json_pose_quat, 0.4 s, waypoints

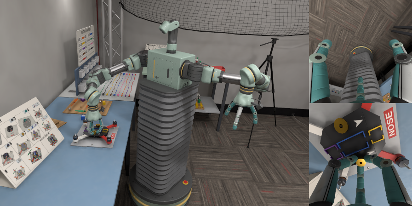R 547 -148 62, 0 0 -100, 26 97 0, 19, tips 0 -17 147, 16 9 147, -15 8 147. L 204 579 304, 0 0 -100, 99 15 0, 142, tips 0 82 147, 71 -41 147, -71 -41 147. Base. Camera 1245 873 810, -71 -57 -41, -65 76 6
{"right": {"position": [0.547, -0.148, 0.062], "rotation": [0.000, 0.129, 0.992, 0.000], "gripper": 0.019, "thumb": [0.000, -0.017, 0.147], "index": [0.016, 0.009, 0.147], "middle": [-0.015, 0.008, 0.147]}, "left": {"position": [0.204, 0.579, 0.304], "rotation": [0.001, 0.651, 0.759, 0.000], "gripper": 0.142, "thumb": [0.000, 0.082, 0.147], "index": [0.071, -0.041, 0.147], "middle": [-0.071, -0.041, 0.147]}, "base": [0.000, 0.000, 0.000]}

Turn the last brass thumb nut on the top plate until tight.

{"right": {"position": [0.547, -0.147, 0.062], "rotation": [0.001, -0.027, 1.000, 0.003], "gripper": 0.033, "thumb": [0.000, -0.027, 0.146], "index": [0.023, 0.014, 0.146], "middle": [-0.022, 0.012, 0.146]}}
